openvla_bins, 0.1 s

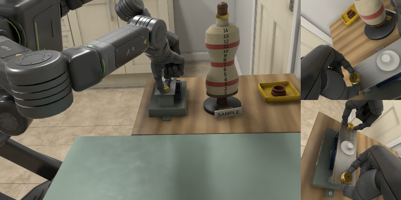R 43 -38 938, 9 88 47, 42 -46 78, 14, tips 15 27 124, 15 67 125, 6 44 66, -10 42 58, -22 41 53. L 58 -116 1076, 11 87 48, -99 5 13, 14, tips 14 -27 124, 15 -68 125, 6 -44 70, -10 -41 61, -22 -40 56. Base. Camera 518, -10 -87 -48

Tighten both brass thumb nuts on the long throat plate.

128 128 128 125 99 110 36 128 128 128 128 128 128 128 128 129 128 128 129 128 127 129 128 128 128 124 98 111 36 129 128 128 128 128 128 128 128 128 128 128 129 129 129 128 128 128 128
